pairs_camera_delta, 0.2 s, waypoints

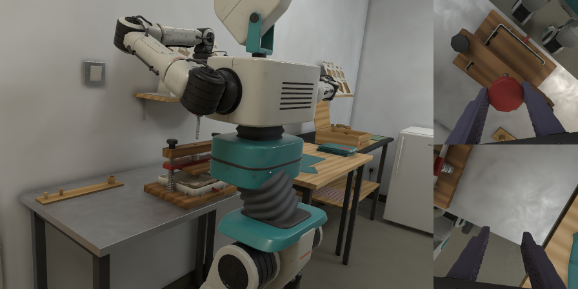R 153 -79 1431, -8 98 21, 37 -16 91, 50. L -65 -117 1205, -7 98 20, 15 21 -97, 51. Base. Camera 450, 7 -97 -21

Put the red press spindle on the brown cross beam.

L: position x=-5 y=+13 z=+2 rotation rx=-0.1 ry=-0.1 rz=+0.1 grip=-10
